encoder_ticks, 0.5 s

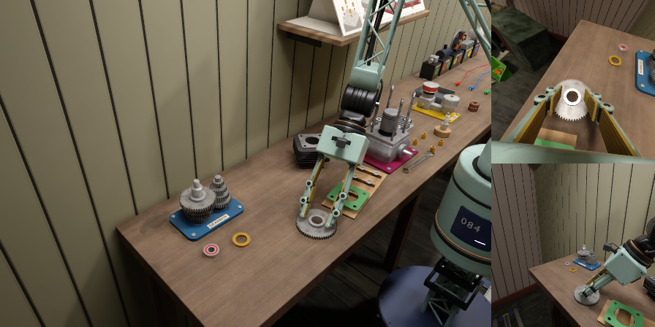R joints 47 35 141 114 36 6, 562 -304 962, 60 15 -79, 25 -97 0, 61. Torso joints 156. Base. Camera 1248 126 1680, -56 -60 -57, -73 68 1
2584,2441,3655,3342,2459,2118,61,156,0,0,2048

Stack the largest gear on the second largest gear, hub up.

2584,2440,3655,3341,2458,2120,35,156,0,0,2048
